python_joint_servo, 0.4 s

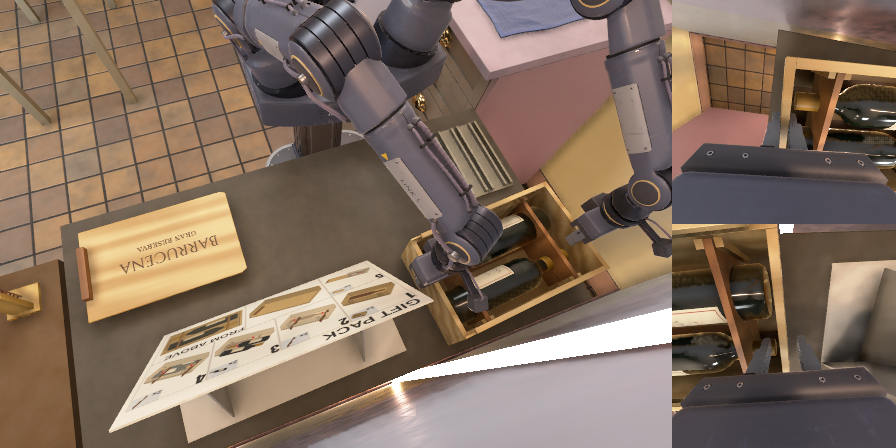R joints -18 68 -2 60 -20 59 25, 598 -22 888, 0 0 -100, 7 -100 0, 36. L joints 4 59 -12 58 -10 60 -1, 624 302 894, 0 0 -100, 7 -100 0, 10. Torso joints 568. Base. Camera 721 -296 1625, -36 17 -92, 34 94 4
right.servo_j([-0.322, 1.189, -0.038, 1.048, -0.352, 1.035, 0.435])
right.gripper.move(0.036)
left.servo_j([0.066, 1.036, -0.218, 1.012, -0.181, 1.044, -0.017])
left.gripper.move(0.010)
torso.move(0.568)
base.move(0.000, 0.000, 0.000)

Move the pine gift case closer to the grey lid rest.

right.servo_j([-0.322, 1.190, -0.038, 1.047, -0.352, 1.035, 0.435])
right.gripper.move(0.000)
left.servo_j([0.072, 1.036, -0.217, 1.007, -0.182, 1.048, -0.025])
left.gripper.move(0.000)
